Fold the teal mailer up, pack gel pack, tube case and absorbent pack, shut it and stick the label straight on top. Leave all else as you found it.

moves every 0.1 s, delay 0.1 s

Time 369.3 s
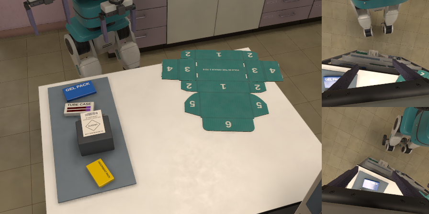C547 R390705553500600500584500555128e320657572 L456729573500600500584500555128e516670616

hold
B500500503
B498500512
B497500525
B495500538
R501500500 L501500500 B494500548
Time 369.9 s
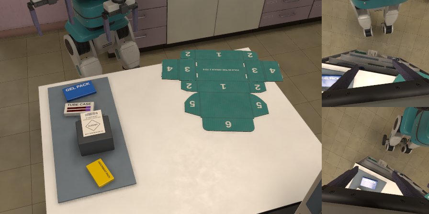C547 R395705552500600500581500559128e323657569 L459729575500600500581500559128e517670620

R501500500 B492500557
L501500501 B491499565
R501500500 B491499571
B491499575
B490499576
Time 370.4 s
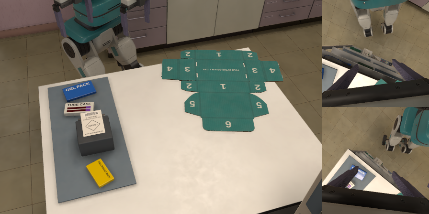C547 R418705553500600500564500576128e343656553 L475729591500600500564500577128e521670646

B490499576
B491500573
B491500568
B492500561
B493499552
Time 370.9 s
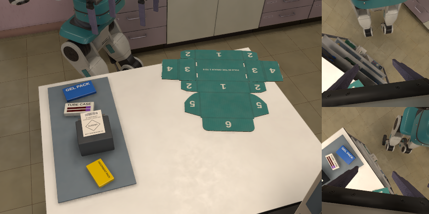C547 R444705560500600500541500591128e372656539 L489730612500600500541500591128e517670679

R499500500 B495499542
L500500499 B496500531
B498500519
B500500509
R499500499 L499500499 B508500508
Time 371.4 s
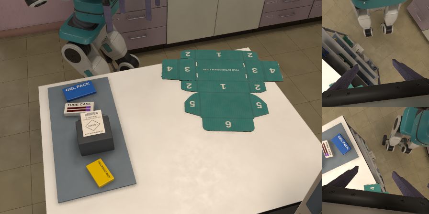C547 R455705566500600500530500596128e388656536 L492729623500600500529500596128e511670695

B520501516
B534501527
B545501537
R502501500 L502501500 B554502545
B560503550
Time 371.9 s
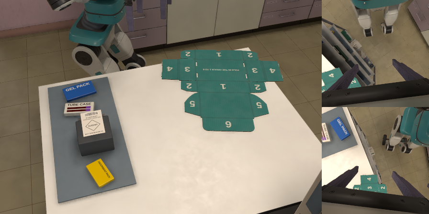C547 R479705566500600500521500598128e411657531 L511729626500600500520500598128e521670699

R502500501 B562503552
L501500501 B561503552
B558503549
B551502543
B542501535
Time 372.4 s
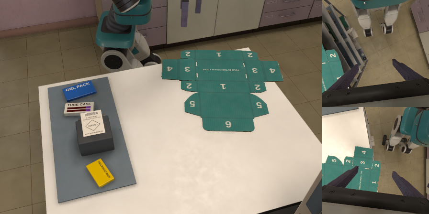C547 R530705575500600500501500600128e469656527 L550730640500600500501500600128e545670713

B530501526
R498499499 B517501515
R497499499 L498499499 B506500504
B501500494
L499500499 B501500486
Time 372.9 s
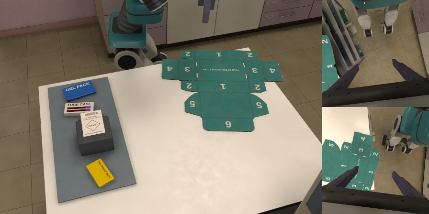C547 R546705580500600500495500600128e495656529 L562729646500600500495500600128e555670721

B503500478
L501501500 B505500470
L500500499 B506500463
B507499456
B508499449
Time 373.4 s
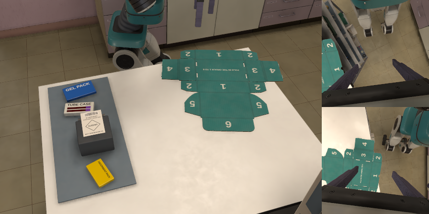C547 R539705572500600500506500600128e484657527 L562730636500600500506500600128e562670712

R499500499 B509500442
B510500437
B511499432
L500500499 B511499428
B511499424
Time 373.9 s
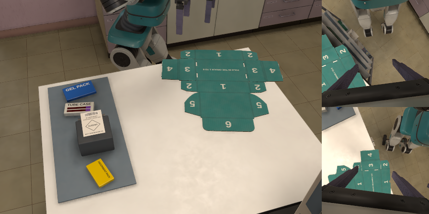C547 R522705557500600500529500596128e459657526 L560729615500600500529500596128e577670690

B512499421
B513499419
B513499418
B512499418
R499500500 B512499418
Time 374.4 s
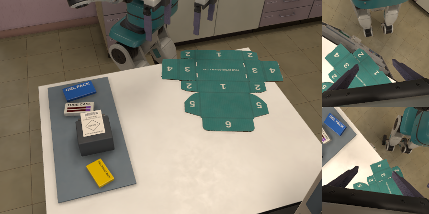C547 R496705546500600500556500583128e427657535 L549730589500600500556500583128e587670656

B512499419
B512499420
B512500423
B511500427
B511499431
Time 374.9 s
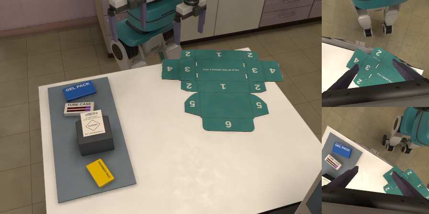C547 R467705543500600500579500562128e398658553 L531729568500600500578500562128e587670620

B510499436
B509499441
R501500500 B508500447
B507500454
B506500461
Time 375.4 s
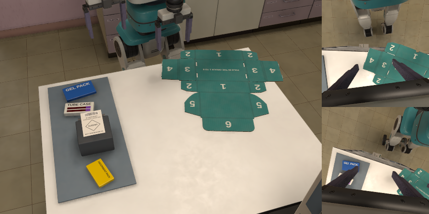C547 R446705546500600500590500543128e380657573 L513729556500600500590500543128e580670593

B505500468
R500500500 B504500475
L501500500 B502500484
R501500500 L502500500 B501500492
L501500501
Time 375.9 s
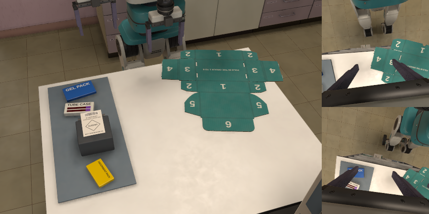C547 R437705549500600500594500534128e374657583 L506730552500600500594500534128e575670581

hold
hold
hold
R509500502507513489485 L531495501505491502490
R518500504514525479471 L562490502509483505481
R522498504519529476500 L574488506511480507500
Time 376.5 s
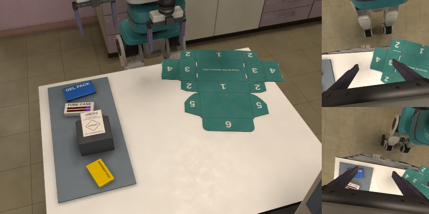C547 R439705549506600504596493526128e373659584 L510729553499600503592500538128e579670582

R522496503521528476460 L572489513511480507469
R522496502523527476460 L565490517511479509500
R523497500524525477460 L555491516511477512469
R524497499526523478478 L537492507511473517500e537514538
R525496499529521478481 L518492496511468522481e528516533
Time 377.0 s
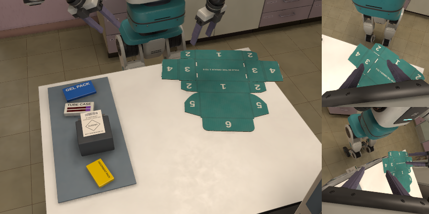C547 R451704550556579525581453465073e368686582 L546723559477596518570503571078e610677602

R527496498531518479500 L508492489511465525500e524519533
R530496496533515480483 L506492485511465526480
R532494494535513482500 L508490482512466526500
R534492492537512484495e504517505 L509490480513466526493
R538492490540510487500 L509490478514466526500
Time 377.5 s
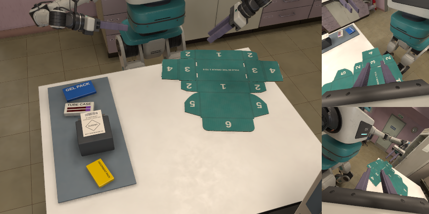C547 R466701549588532535544467417037e370710584 L553718553429570505511504599039e623687620

R542491489543508490500 L510490476514466526500
R546488488546507495500 L510490473515467527500
R548485489547506500500 L509489470516467528500
R548486490548505503500 L510490467517468528500
R547487490549505505500 L512489466517468528500
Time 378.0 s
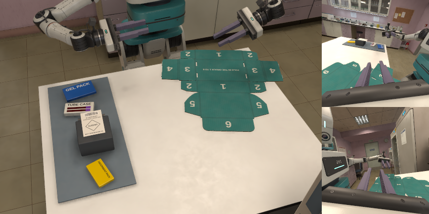C547 R490695543596491528529537412032e375715578 L558713539411532467456466583032e628696636

R546489491549504505500 L513490464518468528500
R545492492549503505500 L514491464519469529500
R543496493549502505500 L515493465520469529500
R541499493549502505500 L516496468520469529500
R539505494549501505500 L517502477520468528500
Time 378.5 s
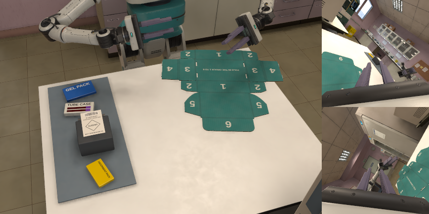C547 R515691538598482510519596478032e383716566 L565708520434509426453418532032e629699643

R536509495546500505500 L519507485519470526500
R522507497528501504500 L514506493511481516500
R507502499509501502500 L506504498504493505500
hold
hold
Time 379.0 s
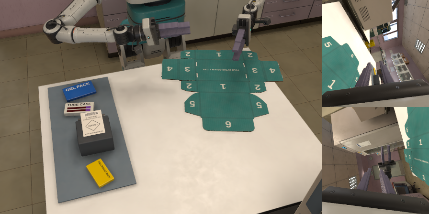C547 R529694536599487498513591539032e390711557 L573710513465512407481402494032e629692642

hold
hold
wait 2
R500499500
hold
hold
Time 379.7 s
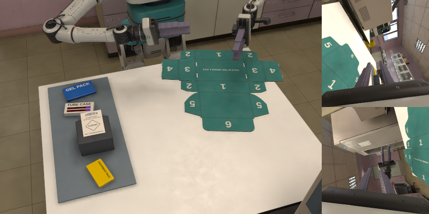C547 R529693536599487499513592538032e390711557 L573710513465512407481402495032e629692642

hold
R513509501521501504500 L511508506510487510500
R525519502541502507500 L524518514521475520500
R526524504547505509500 L533522525526471524500
R520527505546508512500 L535523532527471524500e501491515
R511530508544510514500 L536522537527471523500e500494515
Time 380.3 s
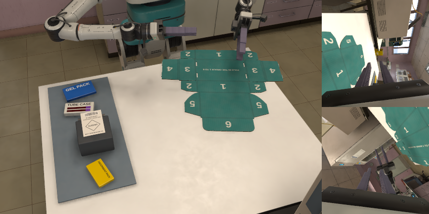C547 R537700537600498491508565576032e395703550 L581716519487530405510405469032e630684645

R504533511541512516500 L534523541527471523500
R499532513539515518500 L532523542528471522500
R497527516538517519500 L530524544529471521500
R495528520536518520500 L528525545529471520500
R492529522534519521500 L525525545529471520500
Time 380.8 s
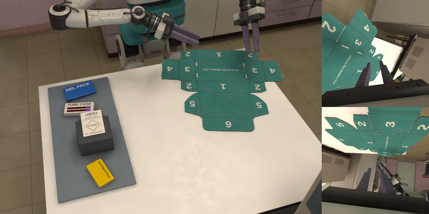C547 R540716543590538480523497597032e405685542 L599728541511573433567444451032e630680651

R490528525532521521500 L523525545529471520500
R488527528530523522500 L522524546529471519500
R489527529528526522500e549479492 L520523546529471519500e499498493
R490526529526528522500e552482495 L517524542527473517500e499499493
R489527530524530523500e553488498 L510530525517483510500
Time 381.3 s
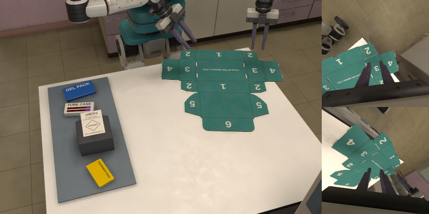C547 R534731557558580483567465565032e427673537 L611742566500599486598497481032e630679648

R488526531522531523500e553493502 L503536509
R488524533519532523500e551496505 L501527501501499500500
R489523532516531522500 L500514500
R493529521509520514500 L500506499
R497535507
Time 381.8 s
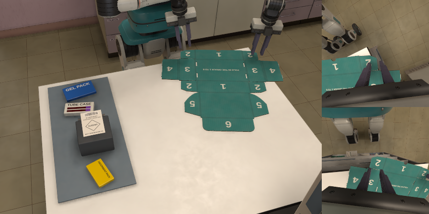C547 R528744574512599498599488503032e455670538 L614756573492600501600508497032e630682646

R499527501
R500514500
R501506500
R501503500
R500501500
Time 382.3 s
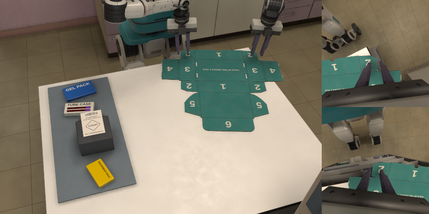C547 R528756576508600499600492497032e459676538 L614756573492600501600508497032e630682646

hold
hold
hold
R500501499500500499500 L500503500
R499502499500500497500 L499505499
R498503500500500496500 L498506499
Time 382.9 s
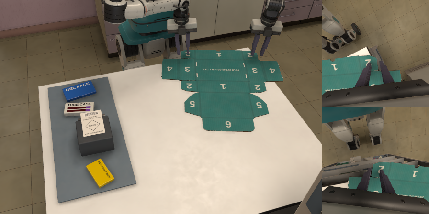C547 R528756576509600499600491497032e458676538 L614757573492600501600508497032e630682646

R498503499500500496500 L498506499
hold
hold
hold
hold
R500501500
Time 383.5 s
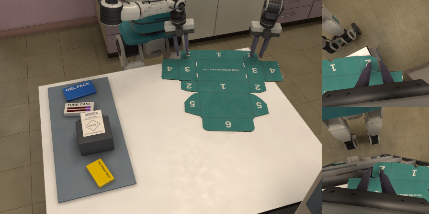C547 R527757575514599499599486497032e455677537 L613758573492600501600508497032e630683646

R500501499
R500501499
hold
hold
R502501499 L497501500
R504502499 L494501500
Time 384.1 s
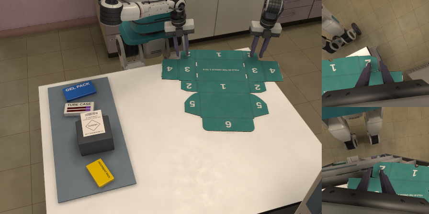C547 R527758575514599499599486497032e455677537 L613758573492600501600508497032e630683646

R506503499 L493501500
R504503499 L492501500
R495501496500498503500 L487501502500498500500
R485500493500496506500 L478501504500496501500
R477499490500494506500e487494498 L470501506500495501500
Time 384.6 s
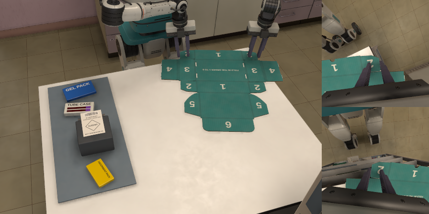C547 R527759574511599500599489498033e456678537 L610758573493600500600507498033e630683646

R471499487500493505500e478494497 L463502507500494501500
R466500485500492503500e467496496 L458502507500492502500
R463500484500491501500 L455502508500492502500
R462500484500491500500 L452502508500491502500
R461500483500491499500 L450502508500491502500
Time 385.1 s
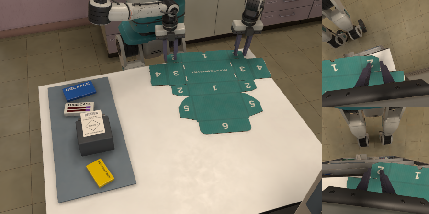C547 R510758567502600501599498511033e442676536 L592758576494600499599506511033e630682644

R462500483500491499500 L450502508500491502500e496495479
R464500483500491499500 L452502508501492502500
R467500484500492499500 L455502507501492502500
R471500486500493500500 L459502505500493502500
R476500488500494500500 L465502504500494502500
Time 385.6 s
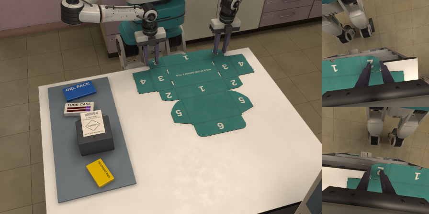C547 R489758558503600501596497527033e416677539 L569758580494600498596506527033e627680632

R482500491500495500500 L471501503500496501500
R491497495498497503500e500492502 L481498501502498495500
R500493499498499505500e515487496 L489492499503499491500
R507483502501500496500e495495503 L492482497500500502500
R508475503505500485500e467503516 L492475497495500515500
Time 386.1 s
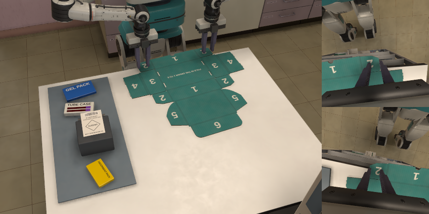C547 R481757554498600499594502534032e410675541 L557757582502600500594498534032e620677617

R512473506507500480500e460505521 L487473496493500520500
R518476507507500481500 L482476494493500519500
R524482507506500485500 L476482491495500515500
R528489510504500489500 L472489490497500511500
R530497511502500494500 L470497489498500506500e493498480
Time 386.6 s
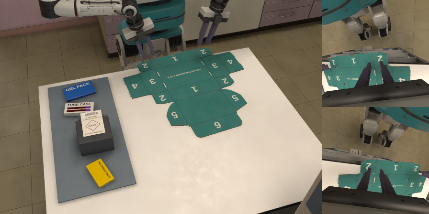C547 R489744557527596510590471532032e396677549 L549744579473596490590529532032e626678631

R531505511 L470505489e489497471
R529512509 L472512489e485499467
R525519508 L475519491e487505471
R518525507 L481525494e491510479
R512527505 L488527496e494513486
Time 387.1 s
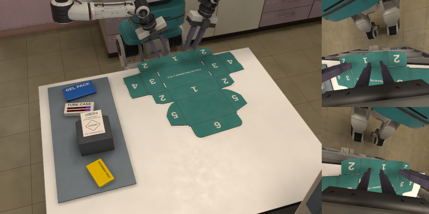C547 R505748562532594511589466532032e410678541 L533748573468594489589534532032e620678616

R506518502 L494518498e497508493
hold
R499500500
hold
hold
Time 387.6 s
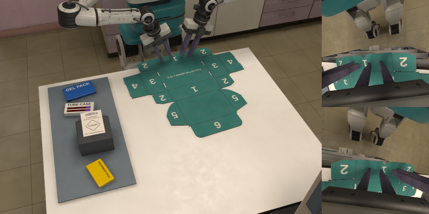C547 R508756564532594511588466532032e414681539 L530756572468594488588534532032e618681612

hold
R481498492499500505500 L528498509503500493500
R461496483497499509500 L555496518505499486500
R453497480496499511500e475490512 L560498521505499485500
R453500480496499512500e476489512 L552503518505499487500
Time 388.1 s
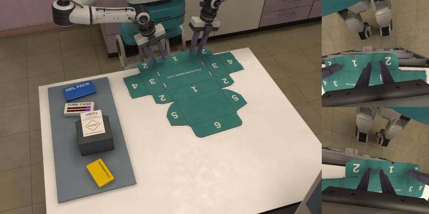C547 R497755559524597509591474533032e409680541 L544755577480598492592521534032e621679618

R457503481496499511500 L536504512504499490500
R462504484496499510500 L520503507503500494500
R474503489497500507500 L508501503e500494502
R487502494499500504500 L504501501e500497501
R495501498 L502500500500500499500e500500499
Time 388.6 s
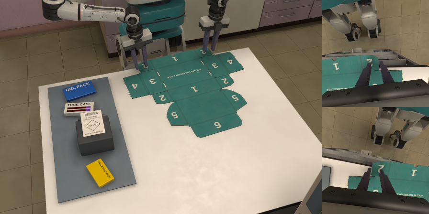C547 R478756551509600503593491535032e398678547 L558756582492600497593509535032e625677625

R498501499 Le500500499
R499501500
hold
hold
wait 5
R500505501 L500506500
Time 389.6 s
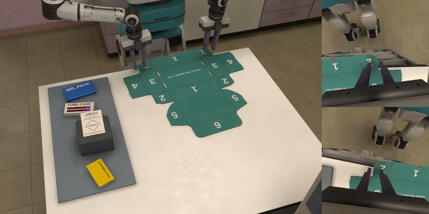C547 R477756551508600503593492535032e398677547 L558756582493600497593508535032e625677625

R501510501 L500510500
R501508501 L500508500
R502503500
R503503501 L497502499
R505503502 L495502498
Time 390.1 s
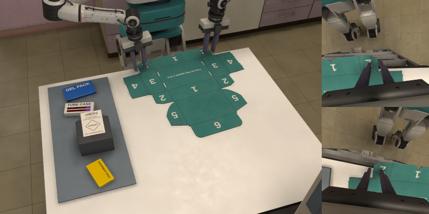C547 R478758551507600503593492535032e399678547 L558758582493600497593508535032e625679625

R508502503 L493502497
R508502503 L494502498
L496502499
hold
hold
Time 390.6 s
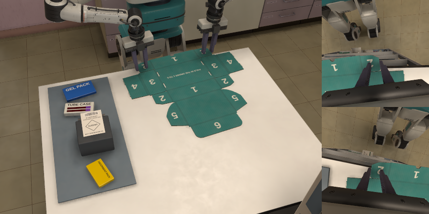C547 R479758552506600502593493535033e401678545 L556758581493600497593507535032e623678622

R505498502498500505500 L497497499502500494500
R506492502496500509500 L496492498504500490500
R509482503500500499500 L493483497500500501500
R512475504506500485500 L488474496495500515500
R518472507508499478500 L482472494492500521500
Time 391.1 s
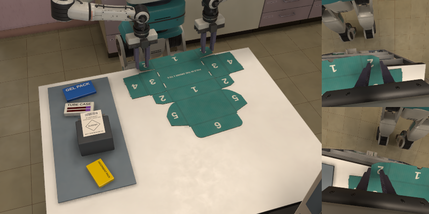C547 R480755552499600500594501535034e407675543 L556755581501600501593499536034e620675617

R523475509508499479500 L477476492492501521500
R530483511507500483500 L471483489493500518500e506503516
R534492513505500486500e502502499 L466492487495500514500
R537503513504500491500 L463503486498501509500
R535515513 L465515487
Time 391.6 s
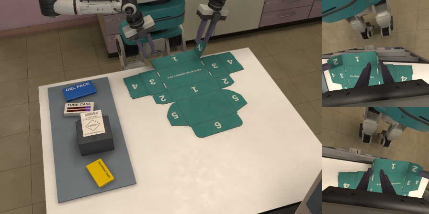C547 R491741556529595509589470534032e396676549 L546741577472595488589530534033e625675628

R531526511 L470526488
R524534508 L476535491
R521528506 L480529492
R513525506 L487525497
R506517503 L494517498e495505492
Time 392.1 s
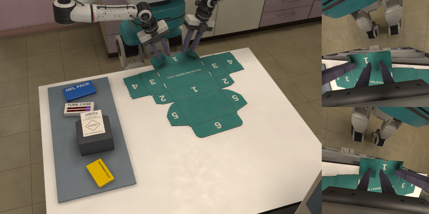C547 R506751561531594512588466533032e411679540 L530751571469594489588533533032e618679612

R502507500
L498504499
hold
R500500500 L499500499
R495484498 L505484501
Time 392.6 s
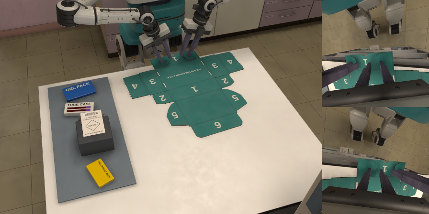C547 R507755562531594512588467533032e413680540 L529755571469594489588533533033e617680610

R489465495e482483509 L511464503
R485453494e480479512 L514453506
R485455491e481482512 L517456504
R485474473499500503500 L529474489501500497500
R486493453498500506500 L542493473502500494500
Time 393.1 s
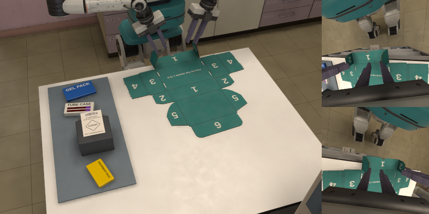C547 R500736558532594511588466533032e405673544 L537736572469594488588534533032e621673619

R489506443498500508500 L546506464503500493500
R492511442498500508500 L545511462503500492500
R495516443497500508500e520502491 L541516460503500492500e492501484
R498520443496500507500e524502490 L538520458503500492500
R500522443496500507500e528504489 L538522458502500492500
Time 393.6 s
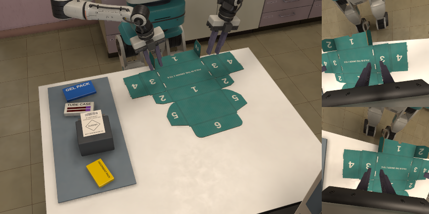C547 R496740528519598508592480534032e409674542 L560740552481598494592520535032e620674617

R500523445496500507500 L536523459502500492500
R500527456497500506500 L529528467501500493500
R500530468497500505500 L521530475500500495500
R500523481 L513523485500500497500
R501513490498500501500 L506512492
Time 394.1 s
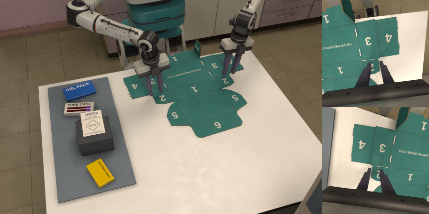C547 R496754505508600504593491535032e423678537 L576754535491600498593509535032e613679605

R501505495 L502505497
R501503498 L501502499499499499500
hold
L500500499
hold
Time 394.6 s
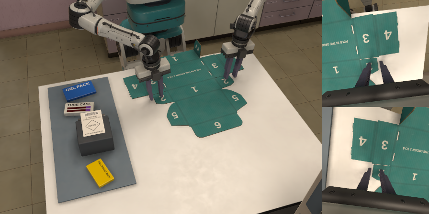C547 R496756503508600503593492535032e425680536 L577756534492600497593508536032e612680604

hold
R500505499 L499506500
R500510499 L499510500
R501509499500499500500 L499508500
L499503500
R503503500 L497503499
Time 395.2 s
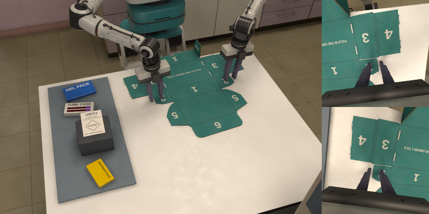C547 R496758503508600503593492536032e425681536 L576758533493600497593508536032e612681603

R505502501 L495503499
R507502502 L493502498
R508502502 L492502497
hold
hold
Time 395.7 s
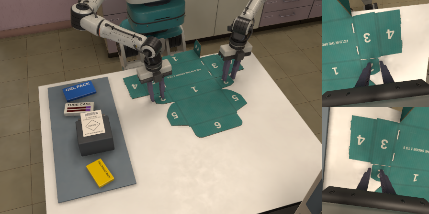C547 R497758503507600503593493536033e427681536 L575758533494600497593507536033e611681602

hold
R503501507500501499500 L498502500500501501500
R503501511500502500500e497495501 L498501502500502500500
R504497510499501505500 L498498502502502494500
R505492506497500509500 L496492500504501491500
